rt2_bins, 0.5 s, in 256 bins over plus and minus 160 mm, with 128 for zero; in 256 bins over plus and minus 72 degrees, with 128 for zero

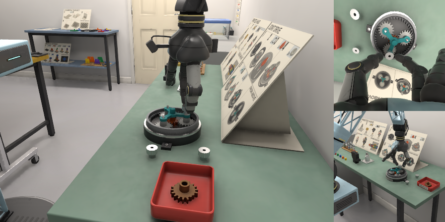R 688 40 94, 0 0 -100, -22 98 0, 32, tips 0 -29 176, 30 124 157, 0 26 178, -30 125 157. Camera 681 -533 313, -7 91 -40, 100 8 1

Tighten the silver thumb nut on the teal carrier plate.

0 128 129 127 129 128 207 202 128 128 128 128 128 128 128 128 128 128 128 128
